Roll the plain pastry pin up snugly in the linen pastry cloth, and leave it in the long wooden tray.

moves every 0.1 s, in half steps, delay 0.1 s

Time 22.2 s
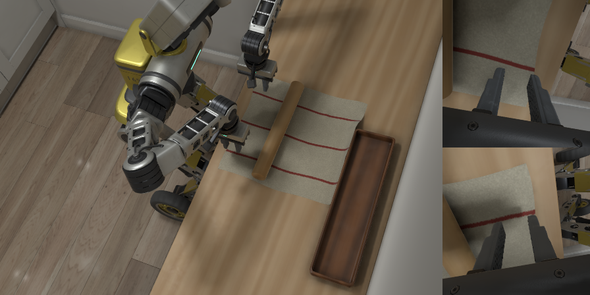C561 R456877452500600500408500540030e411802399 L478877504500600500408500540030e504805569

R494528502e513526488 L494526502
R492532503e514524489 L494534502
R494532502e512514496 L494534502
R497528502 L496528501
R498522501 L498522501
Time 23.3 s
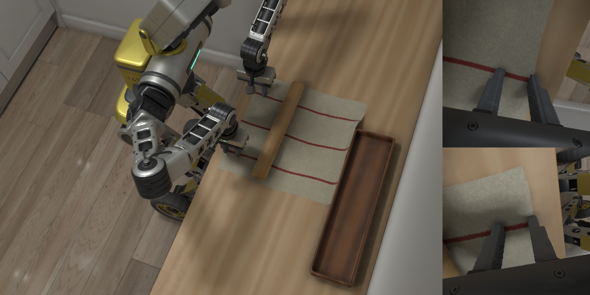C561 R455886453500600500408500540020e415807397 L477886505500600500408500540020e506808567

R505504496500500500490 L506504498500500500490
R505504496 L506504498
R505504496500500500497 L506504498500500500497
hold
R502504499500500500505 L503504500500500500505
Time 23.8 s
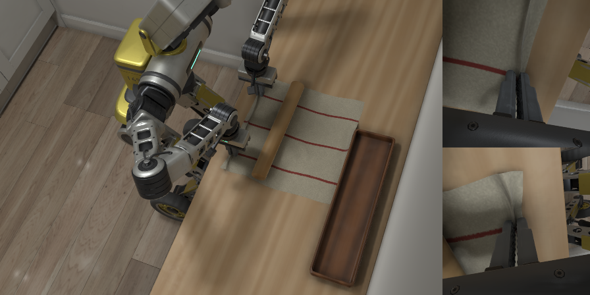C561 R456886452500600500408500540005e415808397 L478886504500600500408500540005e506808567

R502504499500500500495 L503504500500500500495
hold
L500504500
hold
R502500499 L502500499
R511478494 L512478496
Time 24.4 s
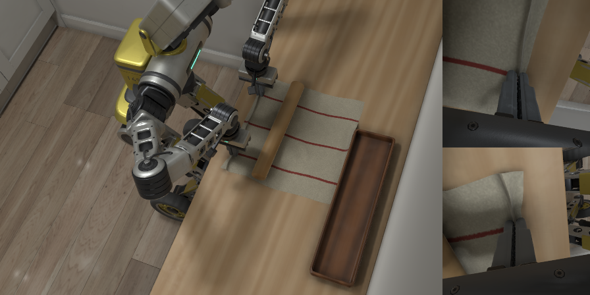C561 R456886452500600500408500540002e415808397 L478886504500600500408500540002e506809567

R522454489 L523454490
R526444488 L526442488
R526450488 L526448488e489480506
R517470492 L518470494
hold
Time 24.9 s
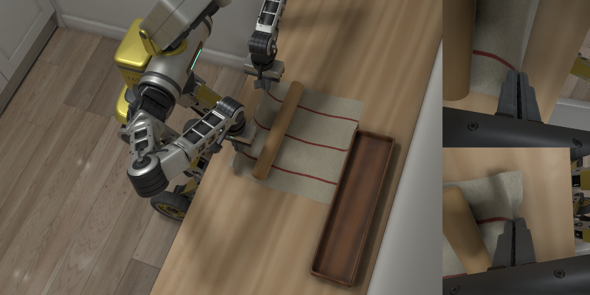C561 R462874449500600500408500540002e413805398 L484874502500600500408500540002e504805570

hold
L500500500
hold
hold
R500502500
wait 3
R517482492 L518482491
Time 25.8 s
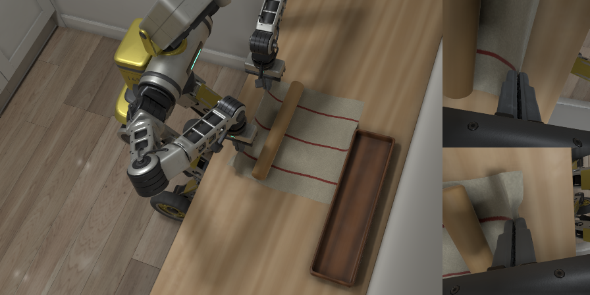C561 R462874449500600500408500540002e413805398 L484874502500600500408500540002e504805570

R538466484 L540466483
R549466478498500501500e517484512 L552466479
R552476476e522488513 L555476476
R555490476e526496511 L556490475
R553504478e528502507 L555504476
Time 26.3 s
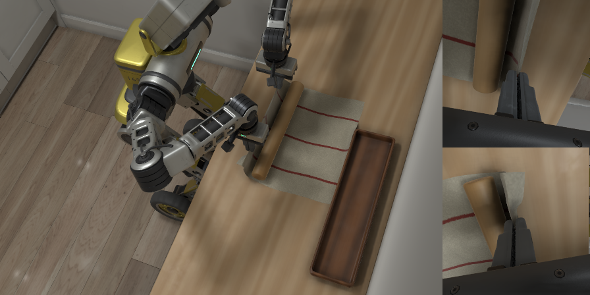C561 R475868444499600500408499540002e418803401 L497867496499600500408500540002e505806567

R546516481 L549518478
R537524482 L540526483
R526526488 L526526488
R517520492 L517522492
R511512494 L514514495
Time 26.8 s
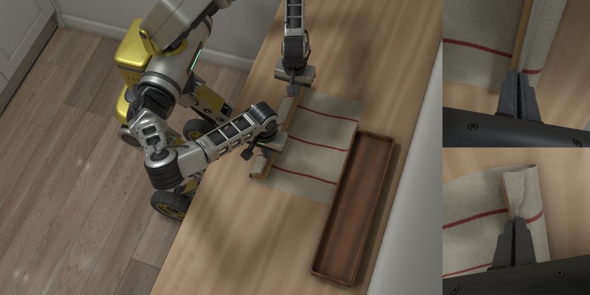C561 R483873440499600500408499540002e424805402 L506872492500600500408500540002e507810564

R512506496500500500518 L512506496500500500518
R514502495 L514502495
R515500494500500500525 L515500494502500499540e498496491
R518500491 L520500490e497496490
R523496490 L522496489
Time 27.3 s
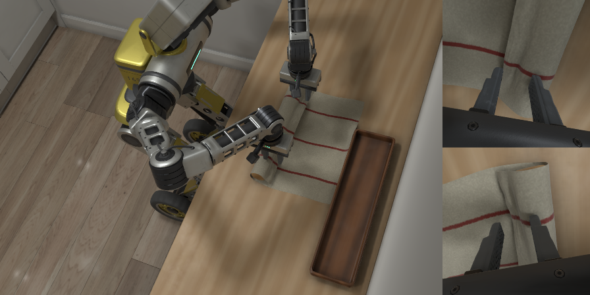C561 R487874438499600500408499540043e427806402 L510874490500600500408500540044e507810561

R520484493 L517484492
R508472497 L508472497
R483474508 L483474508
R462486516500500500528e471486494 L460486517500500500528
R459498518501500502500 L457498520501500504500
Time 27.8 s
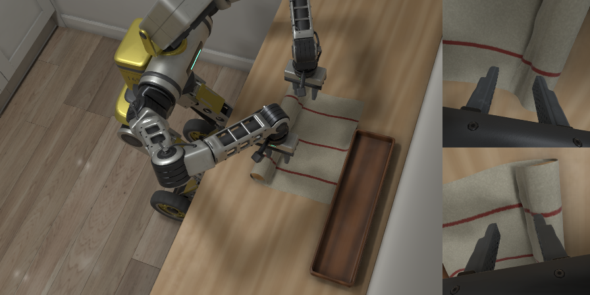C561 R488869438499600500408499540043e425804403 L510869490500600500408500540045e506809562

R466510515502500506500 L464510515502500506500
R477522510 L476522511502500506500
R486528505 L486526505
R494518502 L495518504e500500500
hold
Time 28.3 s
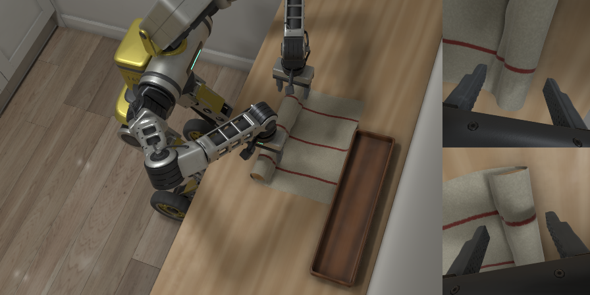C561 R481873441497600501408497540071e424805401 L503873493497600501408496540072e507810564

hold
hold
hold
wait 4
R498516501 L497518500
R497532502 L496534501
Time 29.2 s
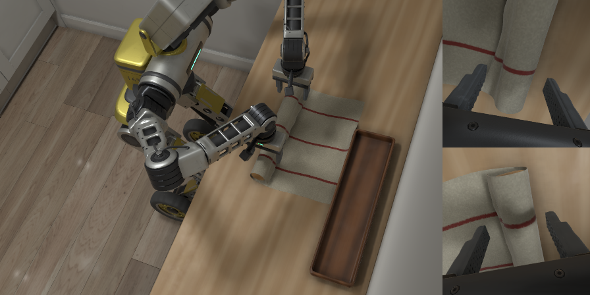C561 R481874441497600501408497540071e424806401 L503875493497600501408496540072e507810564

R496540501 L496540501
R496536501 L497536502
R498522501 L497522502
R498508501
hold
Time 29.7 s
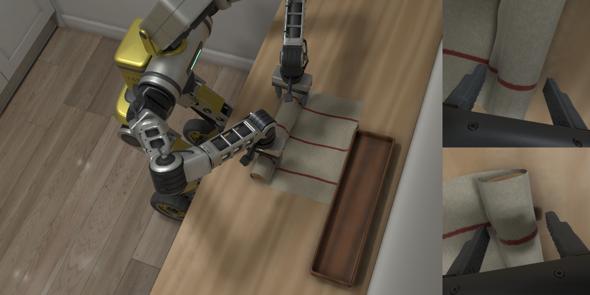C561 R480882442497600501408497540071e425808400 L502882494497600501408496540072e508813564

R500500500500500500470 L500500500500500500470
hold
hold
hold
R498498501501500502500 L498500501
R491496504504500509500 L488498504504500509500
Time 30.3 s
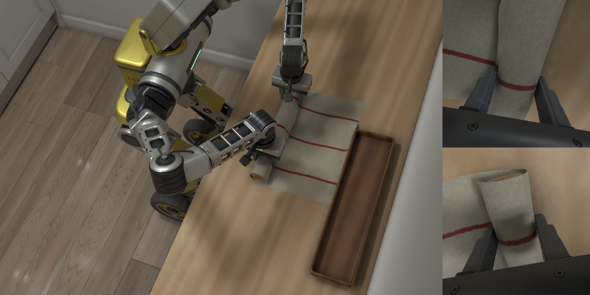C561 R480882442497600501408497540046e425808400 L502882494497600501408496540047e508813564

R479496508509500518500 L479496508509500518500
R471496512510500520500 L473496510508500521500
R468496514508500521500e504498502 L468498514508500521500
R463498518510500523500e505498504 L463498518508500521500
R460498517510500523500 L460498517510500523500e502506499
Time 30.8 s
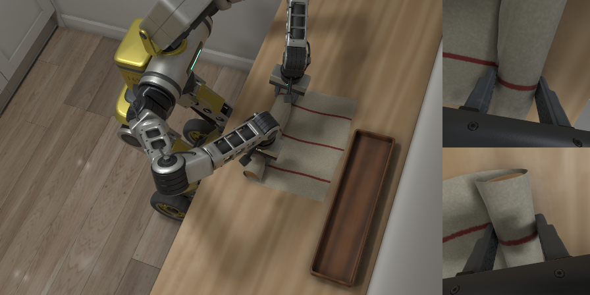C561 R473881445480598508411478539046e427809401 L495881497480598509410478539047e509816563

R459498518510500523500 L460498517510500523500
R460498517510500520500 L460498517511502522500
R462498516510500520500 L462500516511500522500
R464500515510500523500 L465500514508500521500
R471500514510500523500 L472500513508500521500
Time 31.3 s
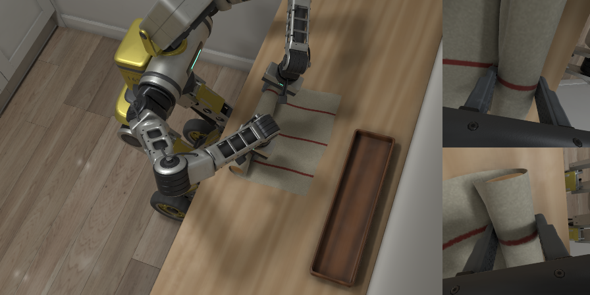C561 R462881449461590517417457536046e428812400 L485881501461590518417457536047e510820563

R478502511510500520510 L478502511510500520510
R488502504507500512500 L486502505505500514500
R496502501
hold
R500502500499500498500 L500502500500500497500
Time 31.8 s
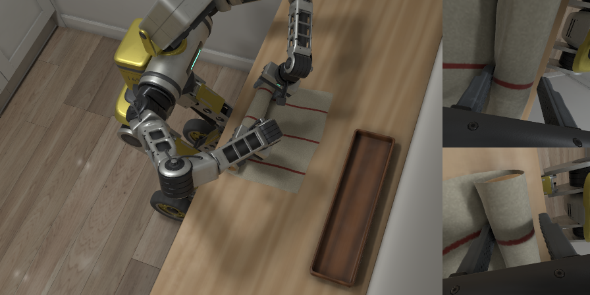C561 R458881451450584522423446534056e429814400 L481881503450584521423446534056e511823562

R506490498492500486500 L506492498495500486500e494476505
R512476493487500472500 L514476495488500474500
R511464494485500466500 L512464496485500466500
R509464496486500465500e457466500 L508464497485500464500
R502466499486500465500 L503466498485500464500
